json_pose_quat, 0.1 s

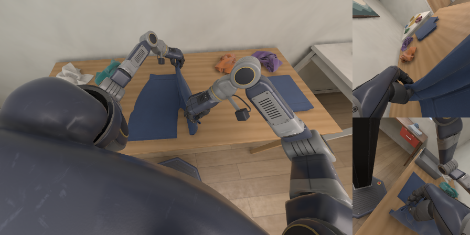R 316 60 989, 4 -7 -100, -57 82 -8, 0, tips 12 46 122, 24 55 125, 4 63 127, -13 54 122, -28 54 109. L 635 315 907, 21 -4 -98, -67 72 -17, 0, tips 11 -46 122, 20 -58 126, 4 -60 126, -13 -51 122, -28 -53 109. Base. Head 29 63. Camera 89 32 1421, 40 22 -89, 48 -88 0
{"right": {"position": [0.316, 0.060, 0.989], "rotation": [0.010, -0.299, 0.953, -0.041], "gripper": 0.000, "thumb": [0.012, 0.046, 0.122], "index": [0.024, 0.055, 0.125], "middle": [0.004, 0.063, 0.127], "ring": [-0.013, 0.054, 0.122], "little": [-0.028, 0.054, 0.109]}, "left": {"position": [0.635, 0.315, 0.907], "rotation": [0.088, -0.371, 0.923, -0.058], "gripper": 0.000, "thumb": [0.011, -0.046, 0.122], "index": [0.020, -0.058, 0.126], "middle": [0.004, -0.060, 0.126], "ring": [-0.013, -0.051, 0.122], "little": [-0.028, -0.053, 0.109]}, "base": [0.000, 0.000, 0.000], "head": [0.498, 1.100]}

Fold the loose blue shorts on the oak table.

{"right": {"position": [0.299, 0.085, 0.993], "rotation": [0.015, -0.298, 0.953, -0.050], "thumb": [0.020, 0.075, 0.105], "index": [0.020, 0.038, 0.117], "middle": [0.005, 0.048, 0.120], "ring": [-0.013, 0.052, 0.122], "little": [-0.028, 0.055, 0.109]}, "left": {"position": [0.626, 0.328, 0.908], "rotation": [0.099, -0.362, 0.924, -0.071], "thumb": [0.020, -0.074, 0.106], "index": [0.019, -0.036, 0.116], "middle": [0.005, -0.047, 0.120]}}
